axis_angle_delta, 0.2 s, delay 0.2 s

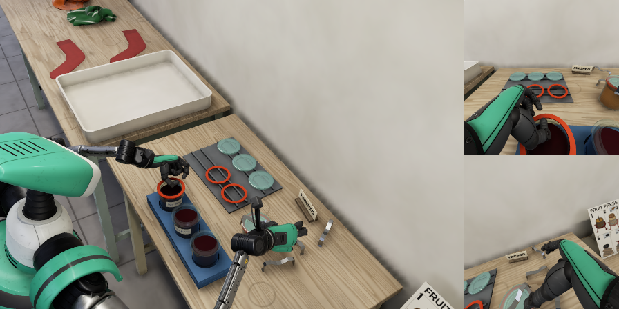R 630 -314 193, 49 58 -65, 77 -64 0, 96, tips 15 -12 123, 24 105 124, 7 107 125, -10 40 66, -21 39 60. L 538 64 110, 20 -55 -81, -97 -22 -9, 9, tips 18 -29 107, 18 -61 108, 6 -44 68, -10 -41 61, -22 -40 55. Base. Camera -8 -814 1186, 48 56 -68, 78 -62 5

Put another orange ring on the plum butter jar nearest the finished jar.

right position: 0.0 0.0 0.0; thumb: 0.0 0.0 0.0; index: 0.0 0.0 0.0; middle: 0.0 0.0 0.0; ring: 0.0 0.0 0.0; little: 0.0 0.0 0.0
left position: 0.0 0.0 -0.1; gripper: 1.1; thumb: 0.0 0.0 -0.1; index: 0.0 -0.3 0.0; middle: 0.0 0.0 0.5; ring: 0.0 0.1 0.5; little: 0.1 0.1 0.4
base: 0.0 0.0 0.0
